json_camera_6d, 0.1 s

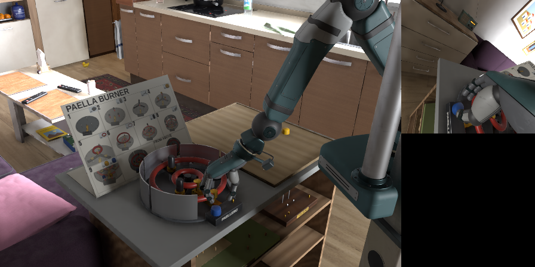R 53 173 1089, -1 89 46, -100 2 -6, 32, tips 15 23 124, 24 71 126, 7 70 125. Base. Camera 751, 1 -89 -46
{"arm": {"position": [0.053, 0.173, 1.089], "rotation": [0.058, 0.462, -0.885, -0.998, 0.018, -0.057], "gripper": 0.032, "thumb": [0.015, 0.023, 0.124], "index": [0.024, 0.071, 0.126], "middle": [0.007, 0.070, 0.125]}, "base": [0.000, 0.000, 0.000]}

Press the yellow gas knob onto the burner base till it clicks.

{"arm": {"position": [0.056, 0.146, 1.074], "rotation": [0.060, 0.462, -0.885, -0.998, 0.021, -0.057], "gripper": 0.032, "thumb": [0.015, 0.024, 0.124], "index": [0.024, 0.071, 0.126], "middle": [0.007, 0.070, 0.125]}, "base": [0.000, 0.000, 0.000]}
